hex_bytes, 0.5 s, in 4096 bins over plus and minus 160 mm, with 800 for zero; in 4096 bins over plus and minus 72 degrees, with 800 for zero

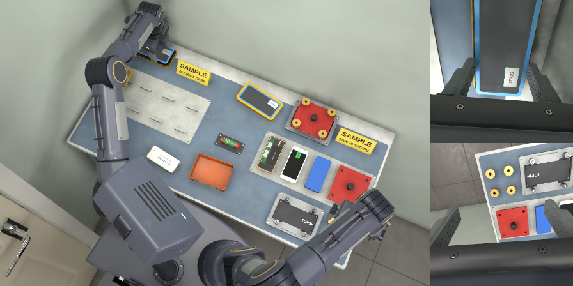R 337 1345 254, 0 100 0, -87 0 50, 110. L -226 1569 929, 0 100 0, 43 0 90, 67. Base. Camera 1603, -2 94 34, 100 2 0

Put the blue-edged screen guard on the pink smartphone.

8008008008008008000007FD80086380080080054B800800800
